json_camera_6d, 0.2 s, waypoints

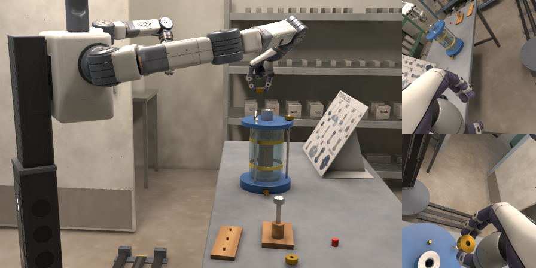R 201 -157 1720, 0 97 23, -90 -10 42, 23, tips 15 27 124, 24 65 125, 7 66 125, -10 43 56, -22 42 51. L -148 -281 2272, -1 97 23, -37 -22 90, 39, tips 15 -20 125, 23 -73 125, 7 -74 125, -10 -40 66, -21 -39 59. Base. Camera 577, 0 -97 -23
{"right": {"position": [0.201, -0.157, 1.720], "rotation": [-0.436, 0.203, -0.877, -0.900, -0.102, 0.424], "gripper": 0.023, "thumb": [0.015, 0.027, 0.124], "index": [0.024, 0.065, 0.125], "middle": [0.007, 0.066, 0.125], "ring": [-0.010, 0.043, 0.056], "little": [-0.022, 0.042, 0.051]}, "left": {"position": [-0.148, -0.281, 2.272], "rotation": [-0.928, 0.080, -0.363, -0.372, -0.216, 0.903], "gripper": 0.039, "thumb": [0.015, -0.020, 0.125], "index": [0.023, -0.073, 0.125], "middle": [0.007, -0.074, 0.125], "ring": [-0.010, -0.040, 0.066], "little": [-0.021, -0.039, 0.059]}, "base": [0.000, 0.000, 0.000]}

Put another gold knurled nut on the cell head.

{"right": {"position": [0.187, -0.146, 1.755], "rotation": [-0.180, 0.223, -0.958, -0.984, -0.044, 0.175], "gripper": 0.008, "thumb": [0.016, 0.041, 0.121], "index": [0.023, 0.058, 0.123], "middle": [0.006, 0.059, 0.123], "ring": [-0.010, 0.043, 0.056], "little": [-0.021, 0.042, 0.051]}, "left": {"position": [-0.149, -0.281, 2.272], "rotation": [-0.928, 0.080, -0.363, -0.372, -0.215, 0.903], "gripper": 0.039, "thumb": [0.015, -0.020, 0.125], "index": [0.023, -0.074, 0.125], "middle": [0.007, -0.074, 0.125], "ring": [-0.010, -0.040, 0.066], "little": [-0.021, -0.039, 0.058]}, "base": [0.000, 0.000, 0.000]}
